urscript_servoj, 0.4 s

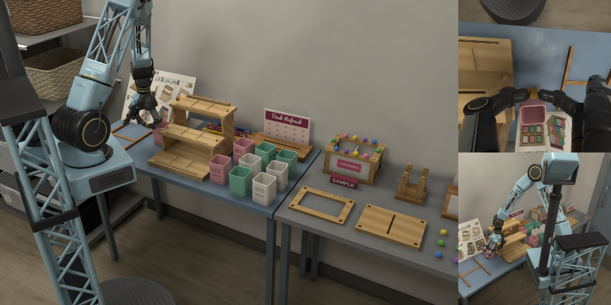R joints -22 36 30 124 -32 26 -41, 407 405 138, -3 6 -100, -46 88 7, 14, tips 0 -21 157, 30 109 169, 0 16 160, -30 110 168. Torso joints 597. Base. Camera -137 -1249 1020, 43 74 -52, 85 -52 -3
servoj([-0.3925, 0.6214, 0.5222, 2.1718, -0.5657, 0.4479, -0.7117])
rq_move(232)
set_thumb([0.000, -0.021, 0.157])
set_index([0.030, 0.109, 0.169])
set_middle([0.000, 0.016, 0.160])
set_ring([-0.030, 0.110, 0.168])
set_torso([0.597])
set_base([0.000, 0.000, 0.0000])

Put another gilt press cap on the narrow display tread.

servoj([-0.1722, 0.5855, 0.6292, 2.1079, -0.4891, 0.5783, -0.9219])
rq_move(255)
set_thumb([0.000, -0.019, 0.156])
set_index([0.030, 0.115, 0.165])
set_middle([0.000, 0.013, 0.158])
set_ring([-0.030, 0.105, 0.171])
